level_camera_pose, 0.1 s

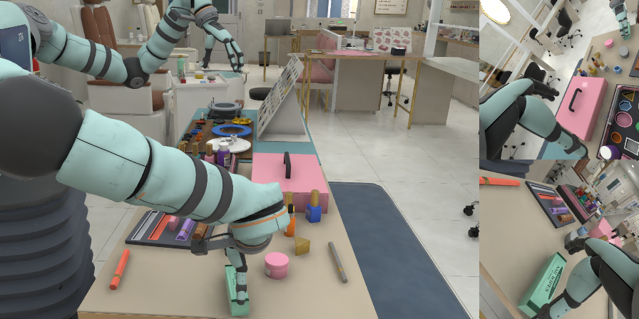R 0 430 586, 0 100 1, -14 -1 99, 81, tips 12 -24 95, 18 103 95, 3 103 96. L -46 158 1099, 0 100 0, -84 0 54, 81, tips 13 10 103, 18 -89 104, 3 -90 105. Base. Camera 466, 1 35 94, 100 -2 0
R500608397500600501486499599081t500500500i500500500m500500500 L488539525500600500416500554081t500500500i500500500m500500500 B500500500

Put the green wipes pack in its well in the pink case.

R500610397500600501486499599081t501500500m500501500
